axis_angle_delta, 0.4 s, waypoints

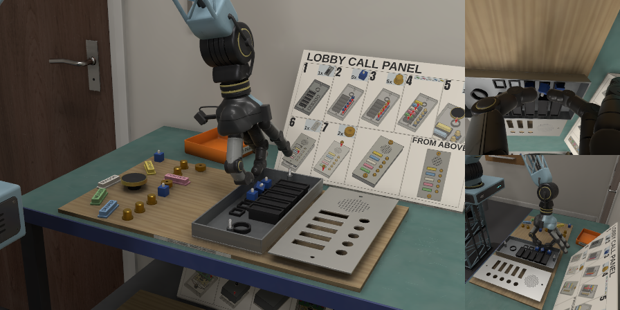R 676 -250 53, 2 -21 -98, 100 0 3, 16, tips 0 -22 158, 30 124 158, 0 18 160, -30 125 156. Camera -432 -747 557, 84 41 -35, 44 -90 1

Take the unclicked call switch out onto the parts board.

position: 0.1 -0.3 0.0; rotation: 0.12 0.04 -0.99 4.0; gripper: 2.2; thumb: 0.0 -0.3 0.0; index: 0.0 0.1 -0.1; middle: 0.0 0.3 0.0; ring: 0.0 0.1 0.0
